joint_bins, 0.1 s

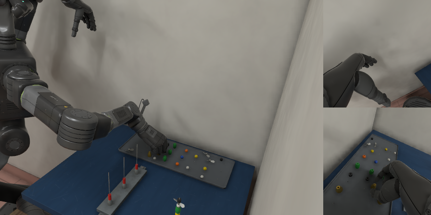R joints 86 77 -100 115 -143 69 -61, 479 -424 30, 27 16 -95, 51 -86 0, 10, tips 15 29 124, 16 66 125, 6 43 73, -10 40 66, -22 39 59. L joints 161 -11 -92 72 119 -115 104, 299 -96 469, 1 10 -99, -85 -52 -6, 96, tips 15 12 123, 21 -106 124, 4 -106 125, -13 -107 122, -28 -104 102. Torso joints 241. Base. Camera -31 -1172 693, 50 74 -45, 84 -54 6

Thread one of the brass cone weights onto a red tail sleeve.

127 128 128 128 127 128 129 39 128 128 128 128 128 128 128 128 128 128 128 128 128 128 128 128 128 128 128 128 128 128 255 128 128 128 128 128 128 128 128 128 128 128 128 128 128 128 128 128 128 128
